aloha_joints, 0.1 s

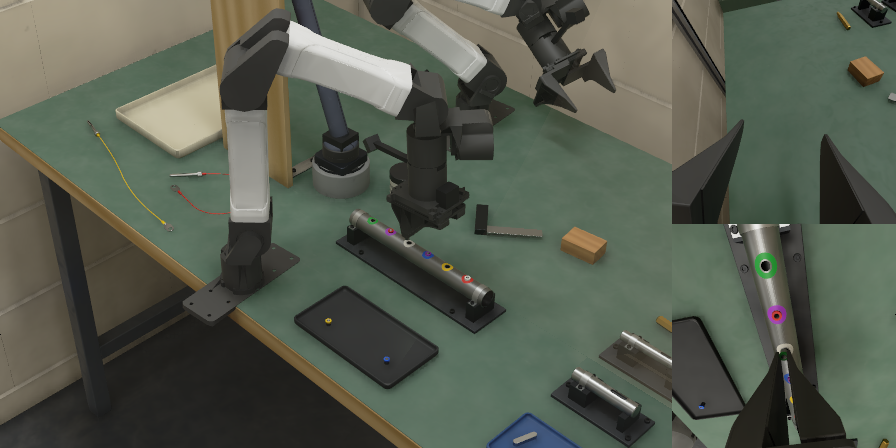R joints 42 2 112 64 93 46, 236 -111 80, 7 -1 -100, 7 100 0, 7. L joints -54 -48 160 38 36 108, 284 332 134, 83 -23 -51, -41 -87 -27, 75. Camera 1075 -1189 1138, -54 58 -61, 74 67 -1
[-0.944, -0.836, 2.785, 0.657, 0.628, 1.890, 1.00, 0.732, 0.027, 1.951, 1.114, 1.623, 0.800, 0.10]

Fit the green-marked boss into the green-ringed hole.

[-0.944, -0.836, 2.785, 0.657, 0.628, 1.890, 1.00, 0.774, -0.013, 1.979, 1.128, 1.623, 0.842, 0.00]
